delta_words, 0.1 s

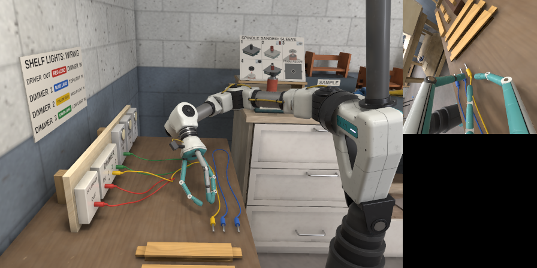R 29 481 740, 28 67 -69, -25 74 62, 26, tips 0 -19 200, 17 10 200, -17 10 199. Base. Camera 529, 1 35 94, 100 -3 0

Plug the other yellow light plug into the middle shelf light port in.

R right 6 down 6 near 13 close 1t500500500i500500500m500500500 B500500500
